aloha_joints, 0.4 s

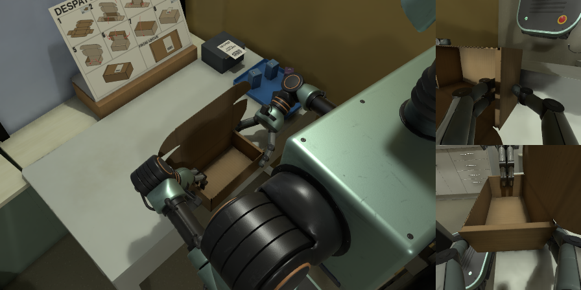R joints 11 9 72 70 -96 -12, 438 -104 39, -13 87 -47, 99 15 0, 116, tips 0 -67 146, 12 67 147, -12 66 147. L joints -4 -5 107 25 -97 -77, 410 99 44, 8 -50 -86, -14 85 -50, 14, tips 0 14 144, 12 -17 146, -12 -17 146. Torso joints 716. Base. Camera -22 375 926, 47 -38 -80, -60 -80 3
[-0.076, -0.083, 1.876, 0.444, -1.698, -1.340, 0.11, 0.000, 0.014, 0.144, 0.012, -0.017, 0.146, -0.012, -0.017, 0.146, 0.188, 0.158, 1.251, 1.214, -1.682, -0.211, 0.92, 0.000, -0.067, 0.146, 0.012, 0.067, 0.147, -0.012, 0.066, 0.147, 0.716, 0.000, 0.000, 0.000]

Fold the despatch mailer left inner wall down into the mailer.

[-0.099, 0.040, 1.839, 0.711, -1.594, -1.331, 0.00, 0.000, 0.008, 0.141, 0.012, -0.012, 0.144, -0.012, -0.011, 0.145, 0.187, 0.159, 1.252, 1.215, -1.682, -0.210, 0.81, 0.000, -0.062, 0.147, 0.012, 0.062, 0.149, -0.012, 0.060, 0.148, 0.716, 0.000, 0.000, 0.000]
